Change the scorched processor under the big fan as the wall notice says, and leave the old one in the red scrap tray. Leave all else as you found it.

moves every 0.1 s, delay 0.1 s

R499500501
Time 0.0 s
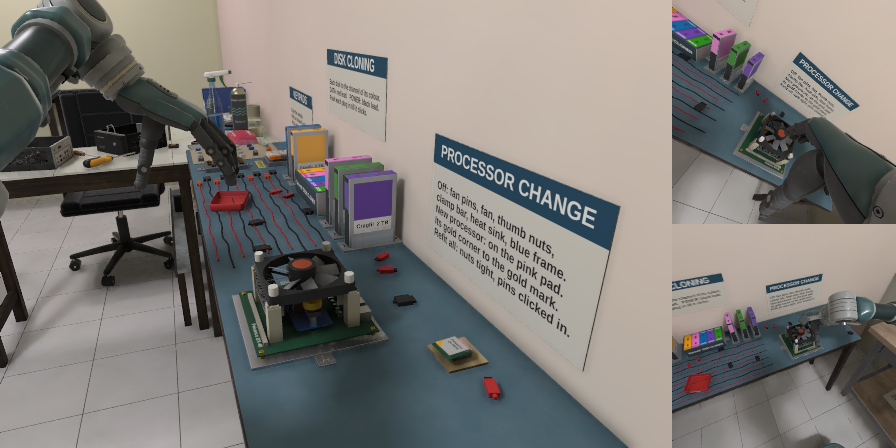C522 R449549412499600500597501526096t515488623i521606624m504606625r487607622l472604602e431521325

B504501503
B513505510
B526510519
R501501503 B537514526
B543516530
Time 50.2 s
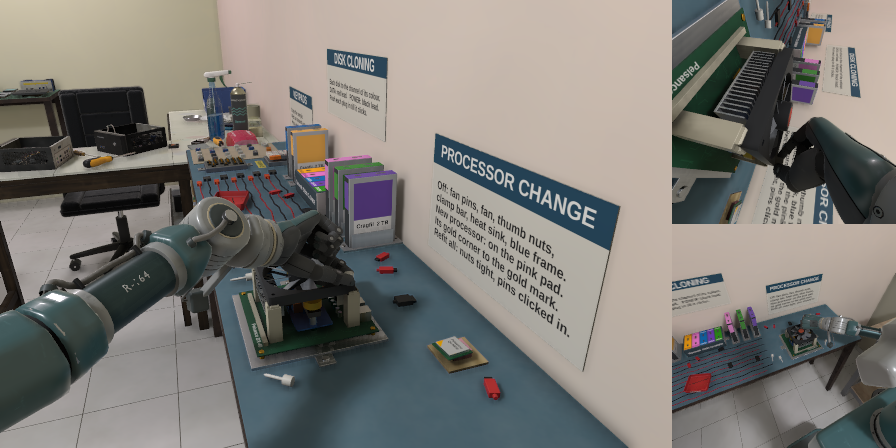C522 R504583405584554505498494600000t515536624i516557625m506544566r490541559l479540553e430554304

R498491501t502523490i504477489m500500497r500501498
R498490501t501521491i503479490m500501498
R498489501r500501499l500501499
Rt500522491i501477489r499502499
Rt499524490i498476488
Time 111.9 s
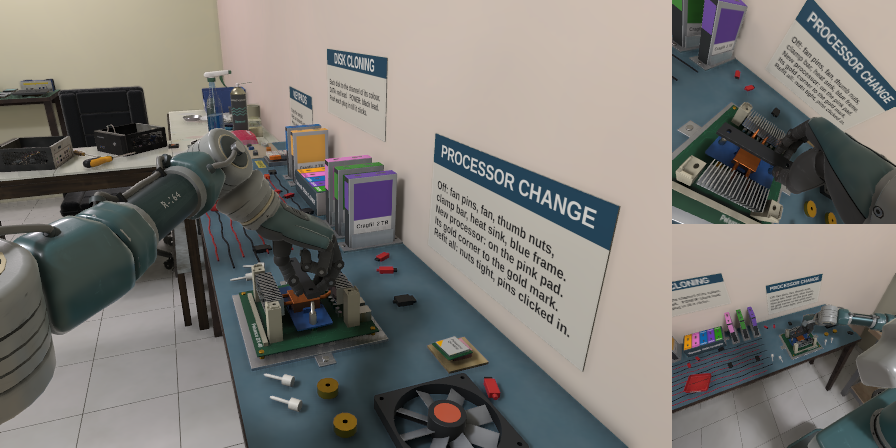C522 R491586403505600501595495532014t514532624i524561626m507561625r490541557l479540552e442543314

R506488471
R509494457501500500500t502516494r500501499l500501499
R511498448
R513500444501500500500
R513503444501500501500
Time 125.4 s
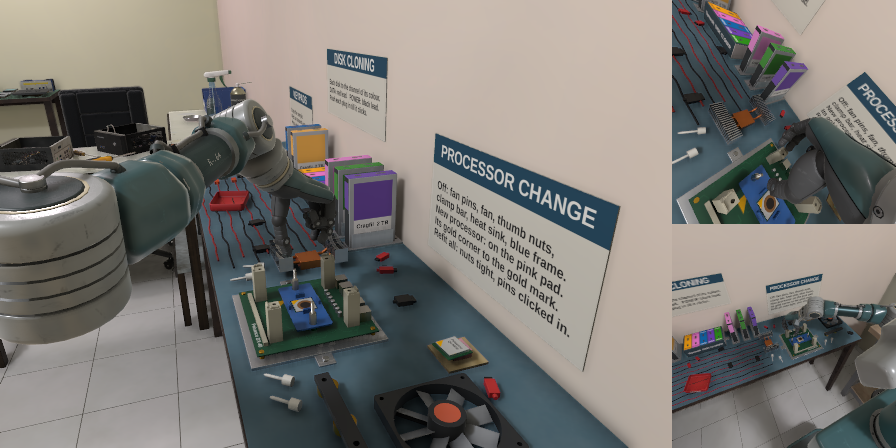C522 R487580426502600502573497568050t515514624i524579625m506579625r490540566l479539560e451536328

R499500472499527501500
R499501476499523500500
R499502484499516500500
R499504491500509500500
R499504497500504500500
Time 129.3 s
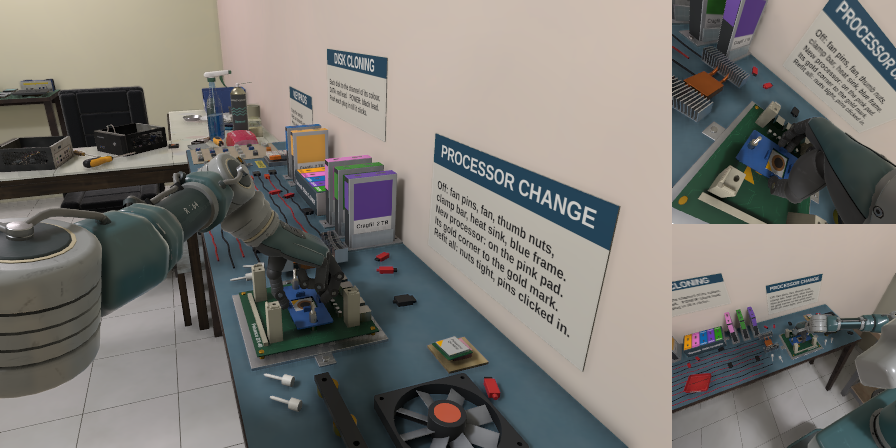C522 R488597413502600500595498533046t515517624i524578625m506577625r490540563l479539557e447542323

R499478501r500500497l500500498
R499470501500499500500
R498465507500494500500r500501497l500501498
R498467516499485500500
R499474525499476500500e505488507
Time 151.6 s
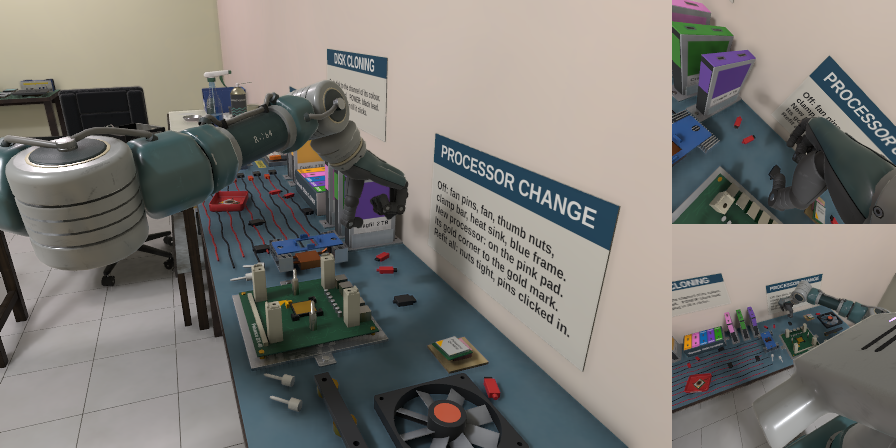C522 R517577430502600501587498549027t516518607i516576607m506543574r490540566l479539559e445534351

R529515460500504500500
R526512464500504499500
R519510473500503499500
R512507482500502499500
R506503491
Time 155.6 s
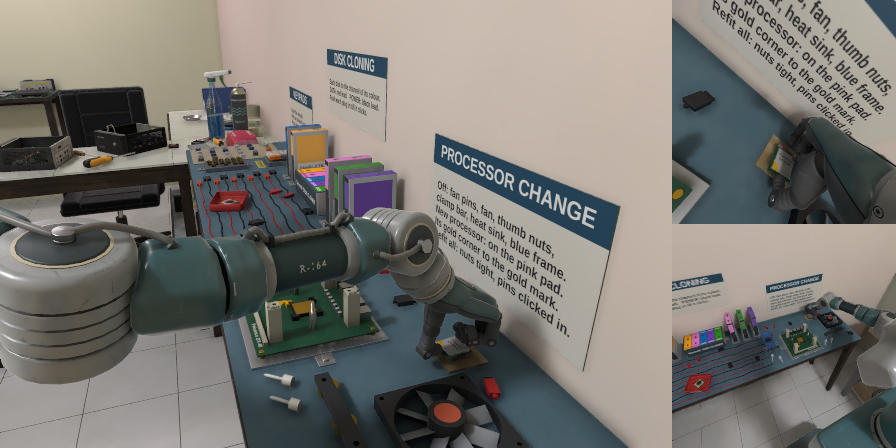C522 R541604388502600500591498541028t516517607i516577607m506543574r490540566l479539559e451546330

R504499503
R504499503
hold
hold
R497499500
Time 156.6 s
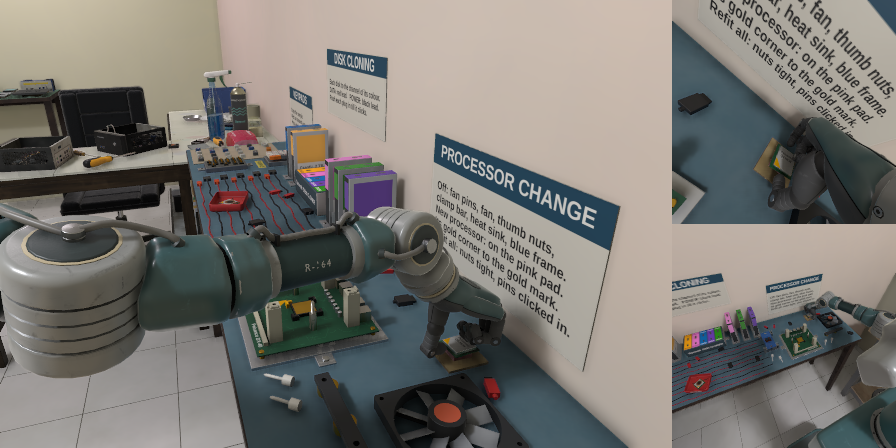C522 R542604389502600500591498541028t516517607i516577607m506543574r490540566l479539559e451546332

R498499500
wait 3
R498499501
R498499502
hold
R498499501
hold
hold
Rt501506499i501495500
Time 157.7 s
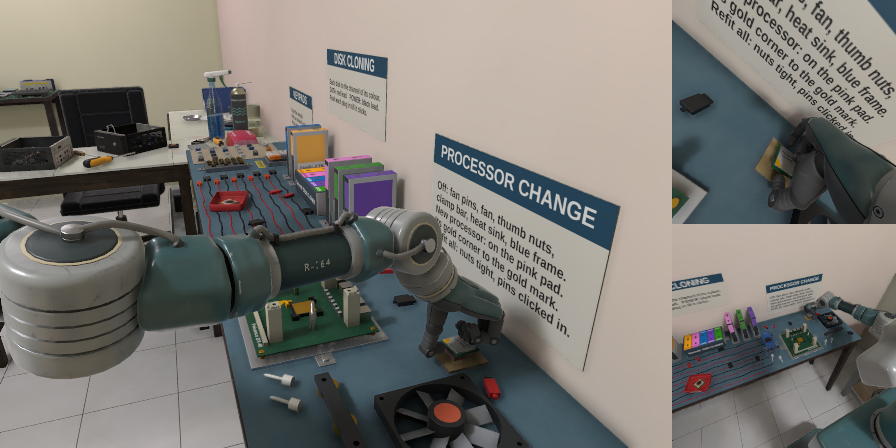C522 R542604389502600500591498541028t516517607i516577607m506543574r490540566l479539559e451546332

hold
hold
Rt500502500i500495500
hold
Rt499498500i500499500
Rt499501499i500498498m500500498r500500498l500500498
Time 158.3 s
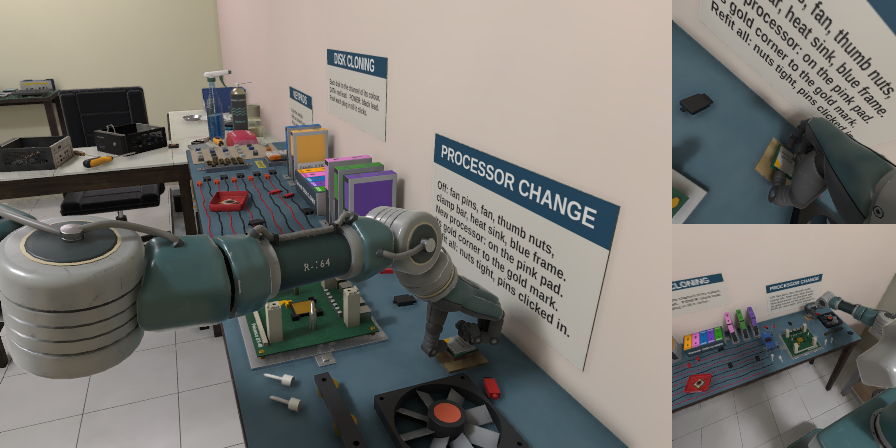C522 R542604389502600500591498541021t517521607i517571608m506543574r490540566l479539559e451546332

Rt500502499m500500497r500500497
Rt500504499i500496499m500500497l501500497
Rm500500497r500500497
R498497501i501495499m500500497r500500497l501501498
R498495501m500500497l500500498
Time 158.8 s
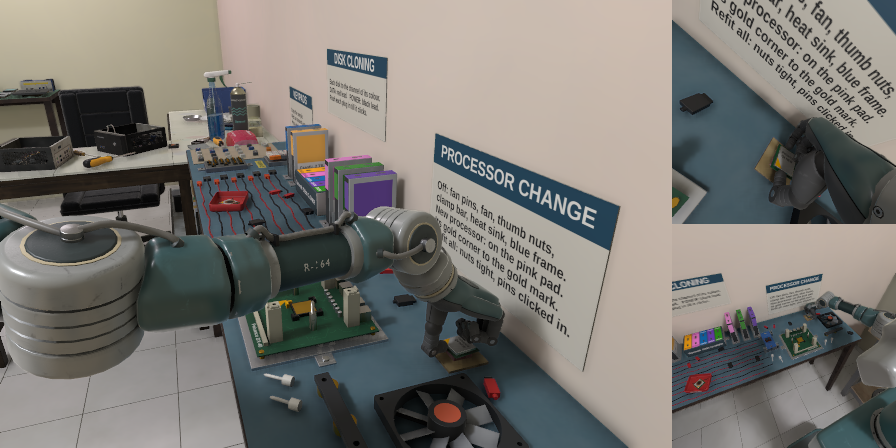C522 R542604389502600500591498541021t517522606i517571608m506544570r490540562l479539556e451546332

R499493500m500500497r500500497l500500498
R499492500
R497488501m500501498r500501498l500501498e501493499
R495481503
R487475506
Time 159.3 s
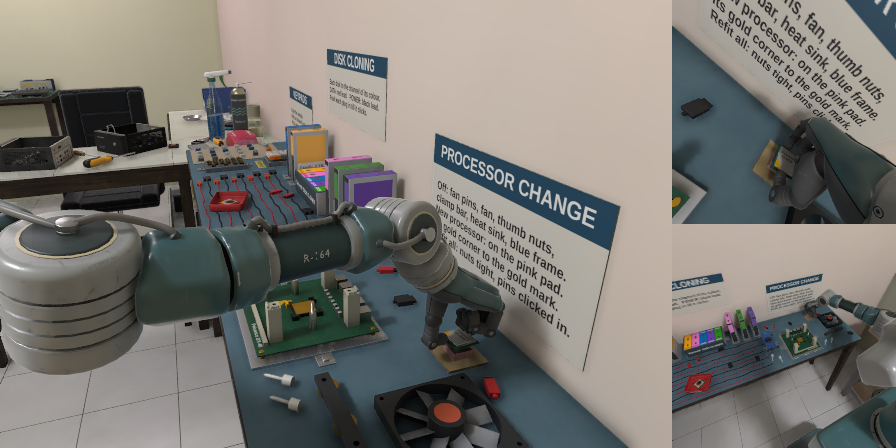C522 R542600389502600500591498541021t517522606i517571608m506544566r490540559l478540553e451544331

R475473512500501500500m500500499r500501499l500501499
R464474516500502500500
R457474520500502500500
R454479521500502500500
R452486522500502500500
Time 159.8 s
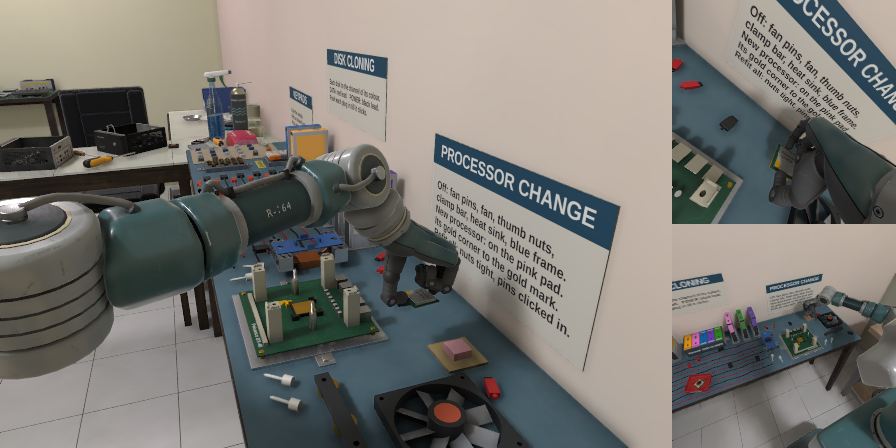C522 R526587396503600500592497539021t517522606i517571608m506544565r490542558l478542552e449539324

R451492523500503501500e497496494
R450496524e499497498
R450499523499502501500e500500500
R450501522499502500500e501502502
R455503521500502500500e503502506
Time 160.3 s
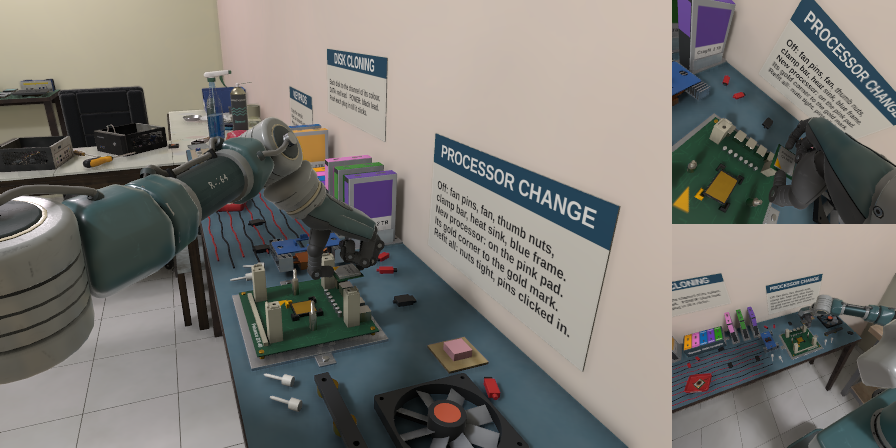C522 R501585407502600500594498535021t517522606i517571608m506544565r490542558l478542552e447538320

R463506518500502501500
R474515513
R485524507
R494526502
R498520501
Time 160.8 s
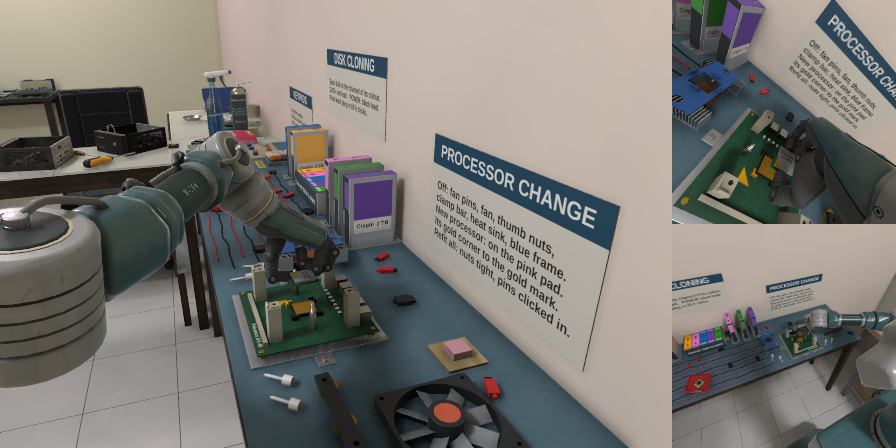C522 R487592413502600499594498533021t517522606i517571608m506544565r490542558l478542552e448541323

R499512501
hold
hold
hold
R499502500500501500500
R499505501
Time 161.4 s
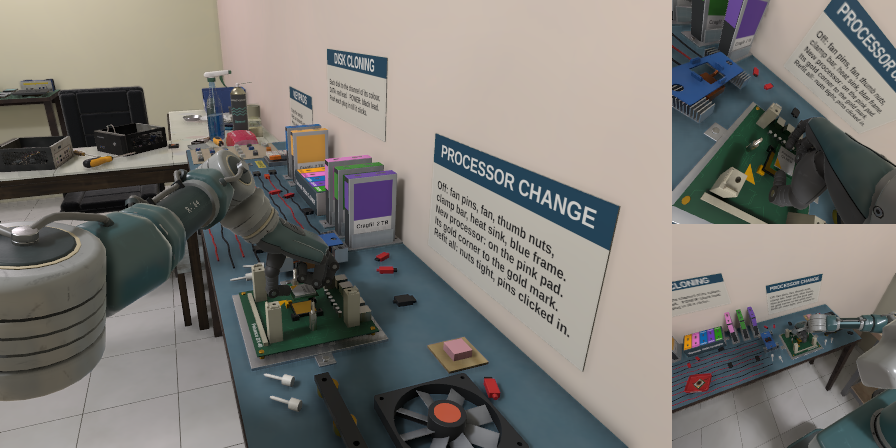C522 R487597413502600500594498533021t517522606i517571608m506544565r490542558l478542552e448543323

R499508501500501500500
R499508501
R499508500
R499508500
R499507501
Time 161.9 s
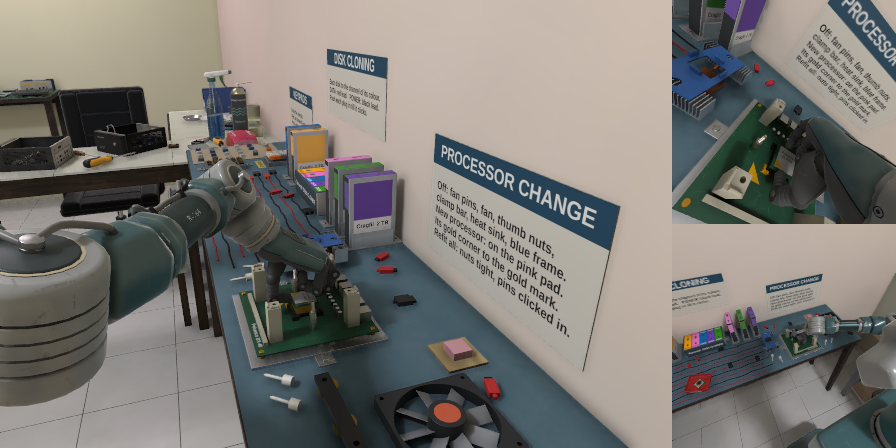C522 R487600414502600500595499532021t517522606i517571608m506544565r490542558l478542552e448545324

R499506501
hold
R499501500
hold
hold
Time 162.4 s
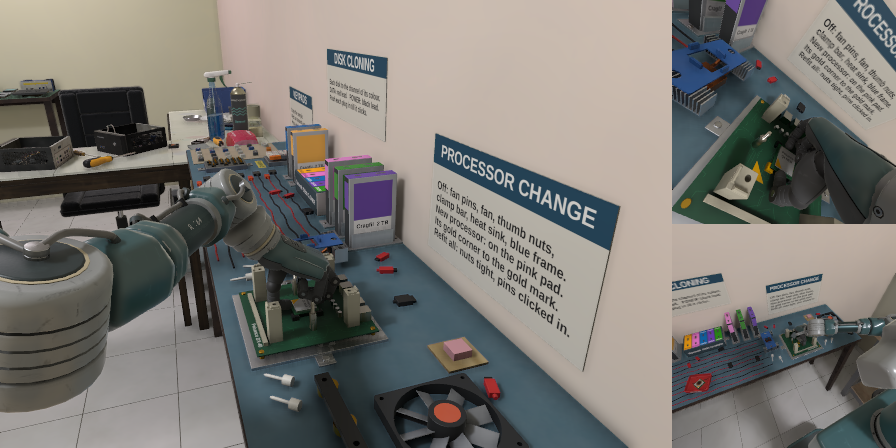C522 R487603414502600500595499532021t517522606i517571608m506544565r490542558l478542552e448546324

hold
Rt500502499i500496499r500501500
Rt500501500i500499500r500501500
Rt500499500i500501500r500499500
Rt500498500i500502500r500499500
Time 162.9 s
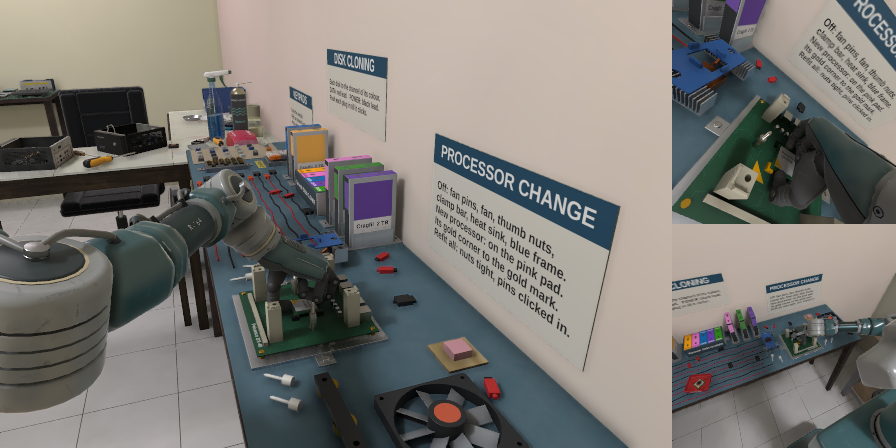C522 R487603414502600500595499532021t517522607i517571608m506544565r490542558l478542552e448546324

Rt500497500i500503500
Rt499496500i499505500m500499504r500500502l501498502
Rm500500506r500498503l501498503
Rm500500506r500499506l501498504
Rt500499500m500500505l500499505
R498495500m500500504
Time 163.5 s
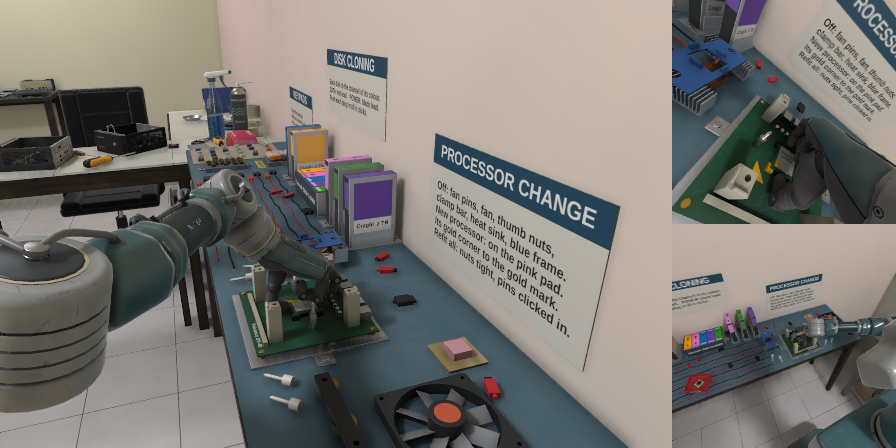C522 R487603414502600500595499532028t516517607i516577608m506544570r490540561l479539555e448546324

R498489501r500500502l500500503e501492499
R499479503500496499500m500500501r500500502
R499472506500491499500
R499470510500483500500
R498472515500476500500
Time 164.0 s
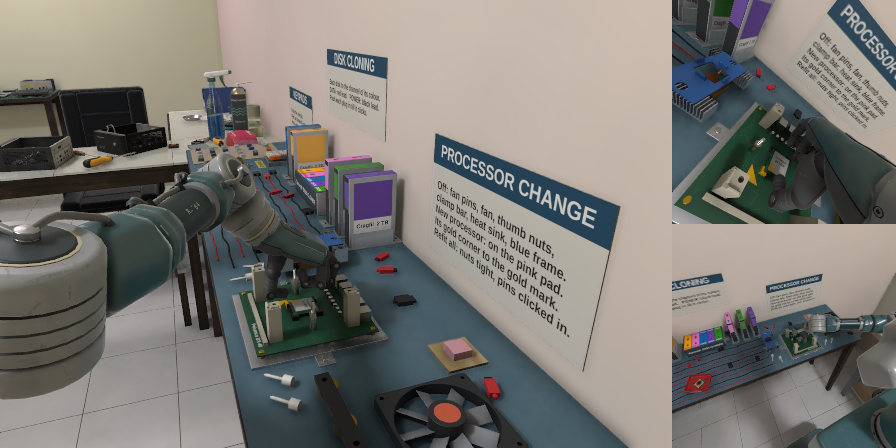C522 R487596414502600500593498537029t516517607i516577608m506544574r490540566l479539559e448542323

R499474517500472500500
R499474517500471500500
R499474517500471500500
R498475517500471500500
R498478516500473500500
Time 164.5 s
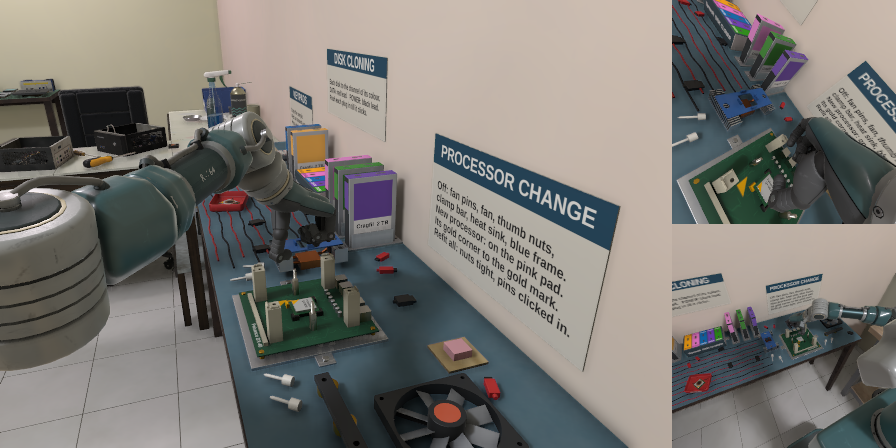C522 R487582422502600501566498575029t516517607i516577608m506544574r490540566l479539559e449537323

R499480514500477500500e505493509
R499486509500484500500e504493507
R498490506501490500500
R498496503500495500500
hold
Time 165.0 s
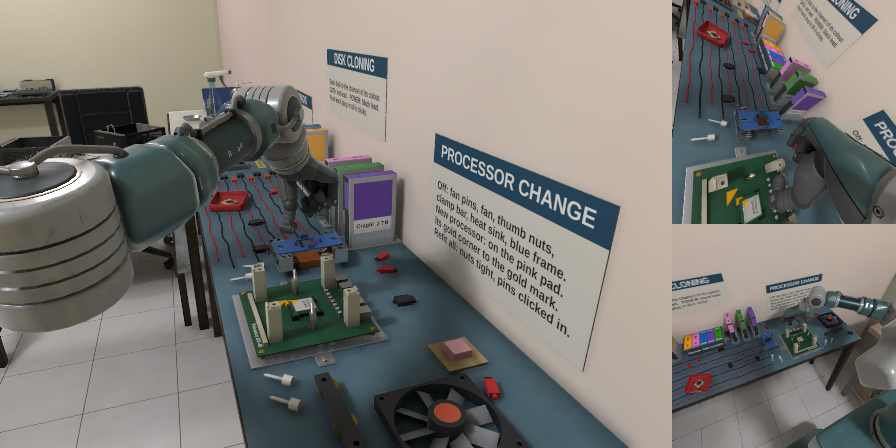C522 R487574428501600502536498593029t516517607i516577608m506544574r490540566l479539559e451533328

hold
hold
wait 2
R499501500
hold
hold
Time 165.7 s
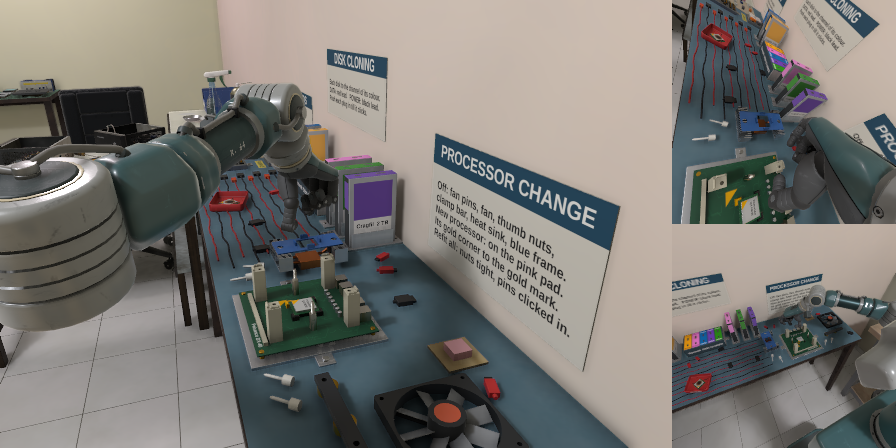C522 R487574429501600502535498594029t516517607i516577608m506544574r490540566l479539559e451533328

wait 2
Rt501498504i500503505m500500504
Rt503491512i501512514m499505523
Rt500482516i503522516m499528544
Rt497476512i505522510m499554544
Rt499482504i506511503m500551525
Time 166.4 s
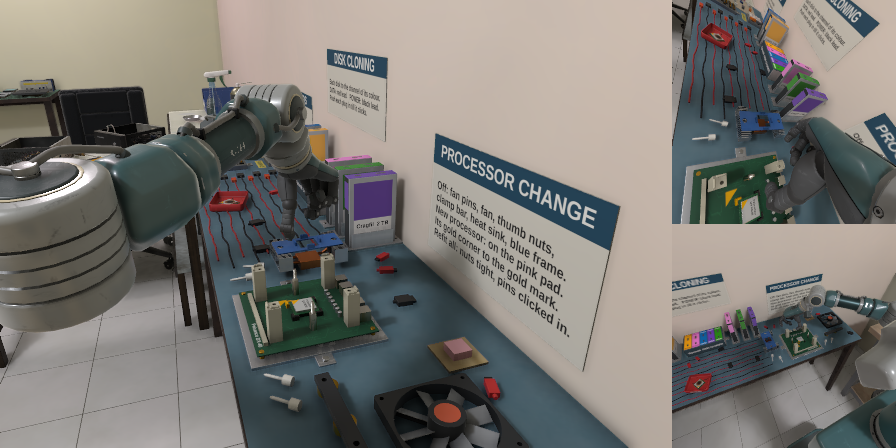C522 R487574429501600502535498594059t517503622i518597624m504558611r490540566l479539559e451533328

R498500501t499490499i505506499m502536506
Rt500496499
Rm501507500
hold
hold
hold
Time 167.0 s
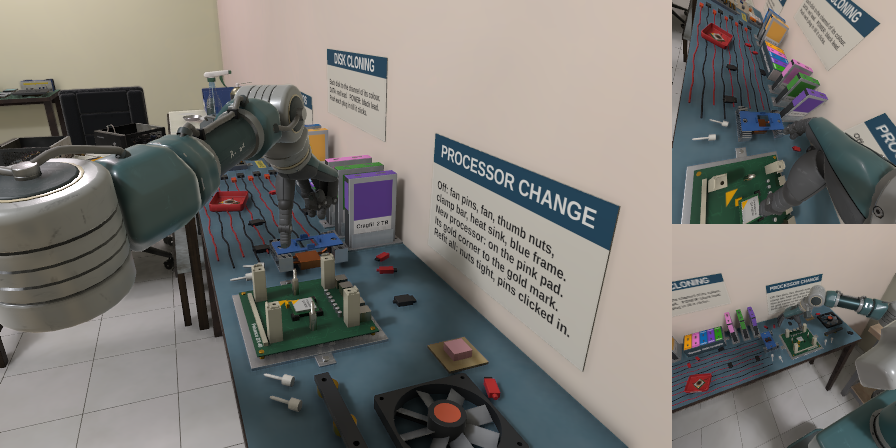C522 R487574429501600502535498594096t515488623i523606624m506607625r490540566l479539559e451533328

Rt500502501i500498501m500499500
R499500504500498500500t500512502i500489502m500494500
R499502508500495500500t500517502i500484502m500488500
R498505516500490500500t500513500i500487500m500488500
R498507524500485500500t500509499i500491499m500488500
R498510533500479500500t500503500i500497500m500488500
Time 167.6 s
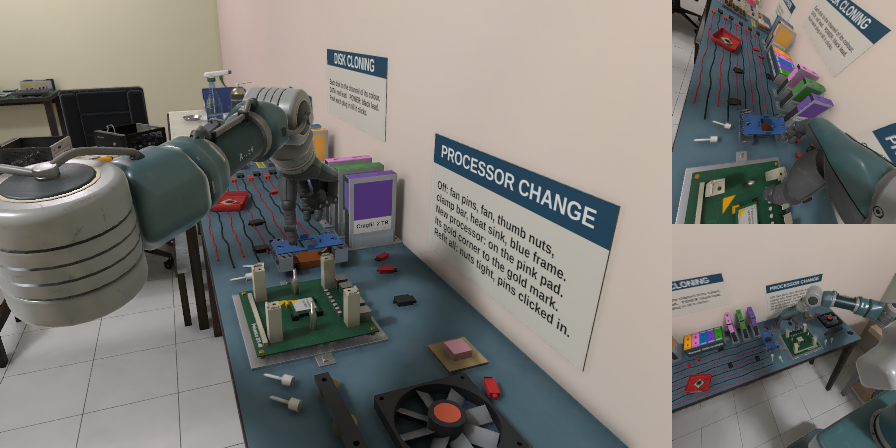C522 R487576433500600502525498597073t515504625i523590626m506594625r490540566l479539559e453534331

R499513539500476500500t500504500i500495500m500495500
R499515542500474499500m500496500
R498514541500474499500t500505500i500498500m500500499
R498513535501477500500t500501500i500499500m500498500
R498511528501482500500t500503500i500498500m500498500
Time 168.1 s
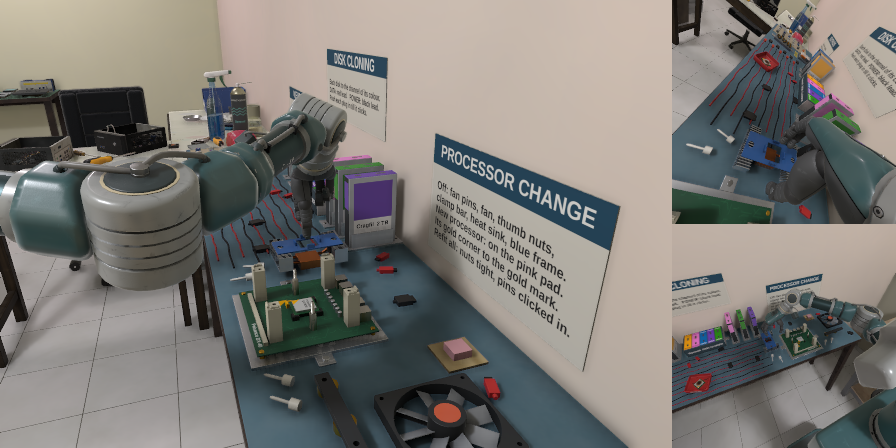C522 R486582453500600502482498598060t515510624i523584626m506585625r490540566l479539559e457540353

R498508519500487499500t500499500i500499500m500499500e500501529
R498503512500492499500
R499501505
hold
R499500500
